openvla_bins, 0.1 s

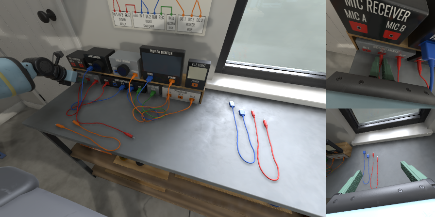R 431 6 226, 10 0 100, 99 11 -10, 110. L -426 -149 700, 21 4 98, 95 21 -22, 10. Base. Head 17 46. Camera 430, 0 -70 -72

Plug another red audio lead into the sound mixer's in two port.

128 128 128 128 128 128 255 129 127 129 128 128 128 0 128 128 128 128 128
